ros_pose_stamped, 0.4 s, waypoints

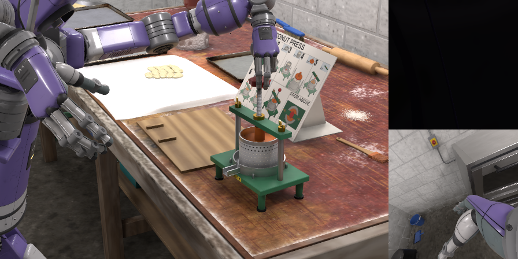R 303 -459 1323, 72 32 -61, 12 -93 -34, 96, tips 15 -12 123, 21 106 124, 4 106 125, -13 107 122. L 587 269 1118, 0 1 -100, -8 100 1, 51, tips 16 -13 124, 24 -79 126, 7 -79 126, -10 -42 57. Base. Camera 470 -1335 1678, -3 92 -40, 100 3 -3
right_pose: {position: {x: 0.3032, y: -0.4594, z: 1.3234}, orientation: {x: -0.898, y: 0.013, z: -0.400, w: 0.183}}
right_gripper: {position: 0.0960}
right_thumb: {thumb_x: 0.0149, thumb_y: -0.0120, thumb_z: 0.1231}
right_index: {index_x: 0.0211, index_y: 0.1056, index_z: 0.1242}
right_middle: {middle_x: 0.0039, middle_y: 0.1063, middle_z: 0.1253}
right_ring: {ring_x: -0.0125, ring_y: 0.1067, ring_z: 0.1216}
left_pose: {position: {x: 0.5867, y: 0.2687, z: 1.1181}, orientation: {x: -0.040, y: 0.999, z: 0.005, w: 0.002}}
left_gripper: {position: 0.0512}
left_thumb: {thumb_x: 0.0163, thumb_y: -0.0132, thumb_z: 0.1244}
left_index: {index_x: 0.0239, index_y: -0.0794, index_z: 0.1258}
left_middle: {middle_x: 0.0067, middle_y: -0.0795, middle_z: 0.1255}
left_ring: {ring_x: -0.0099, ring_y: -0.0422, ring_z: 0.0565}
base: {forward: 0.0000, left: 0.0000, turn_left: 0.000}

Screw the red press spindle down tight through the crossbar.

right_pose: {position: {x: 0.3023, y: -0.4582, z: 1.3243}, orientation: {x: -0.898, y: 0.012, z: -0.400, w: 0.182}}
left_pose: {position: {x: 0.5855, y: 0.2688, z: 1.1186}, orientation: {x: -0.440, y: 0.898, z: 0.001, w: -0.001}}
left_gripper: {position: 0.0573}
left_thumb: {thumb_x: 0.0159, thumb_y: -0.0110, thumb_z: 0.1244}
left_index: {index_x: 0.0238, index_y: -0.0831, index_z: 0.1258}
left_middle: {middle_x: 0.0067, middle_y: -0.0831, middle_z: 0.1255}
left_ring: {ring_x: -0.0098, ring_y: -0.0403, ring_z: 0.0653}
base: {forward: 0.0000, left: -0.0002, turn_left: 0.000}
